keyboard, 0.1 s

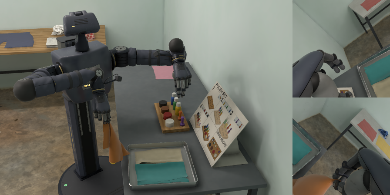R -194 798 1149, -1 100 3, 29 3 -96, 0, tips 17 33 124, 24 45 124, 6 44 124, -10 43 56, -22 42 51. L 145 697 1244, 3 99 -10, -16 10 98, 50, tips 15 -14 124, 24 -79 126, 7 -80 125, -10 -40 66, -22 -39 59. Base. Camera 1070, -1 50 86, 100 1 0

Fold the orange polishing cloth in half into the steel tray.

R> a7 f3 s1
